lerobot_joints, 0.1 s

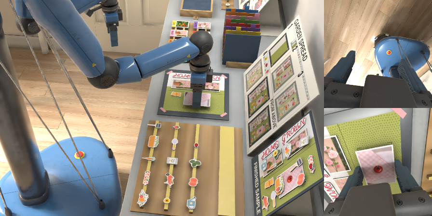R joints -8 17 85 0 -102 29, 533 -148 29, 0 0 -100, -35 -94 0, 69. L joints 19 -19 125 0 -107 -19, 301 290 38, 0 0 -100, 0 -100 0, 94. Torso joints 651. Base. Camera 168 -1175 953, 17 72 -67, 97 -23 0
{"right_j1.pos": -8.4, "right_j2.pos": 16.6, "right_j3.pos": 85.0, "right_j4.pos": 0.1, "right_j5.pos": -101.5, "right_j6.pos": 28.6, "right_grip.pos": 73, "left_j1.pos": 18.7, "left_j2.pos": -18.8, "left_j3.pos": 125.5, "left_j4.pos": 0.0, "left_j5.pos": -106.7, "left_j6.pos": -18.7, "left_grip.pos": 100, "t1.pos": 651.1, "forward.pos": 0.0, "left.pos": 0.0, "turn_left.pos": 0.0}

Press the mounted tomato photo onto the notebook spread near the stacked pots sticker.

{"right_j1.pos": -8.3, "right_j2.pos": 16.5, "right_j3.pos": 83.7, "right_j4.pos": 0.1, "right_j5.pos": -100.1, "right_j6.pos": 28.5, "right_grip.pos": 65, "left_j1.pos": 18.6, "left_j2.pos": -18.8, "left_j3.pos": 125.5, "left_j4.pos": 0.0, "left_j5.pos": -106.7, "left_j6.pos": -18.6, "left_grip.pos": 100, "t1.pos": 651.1, "forward.pos": -0.1, "left.pos": -0.1, "turn_left.pos": 0.0}
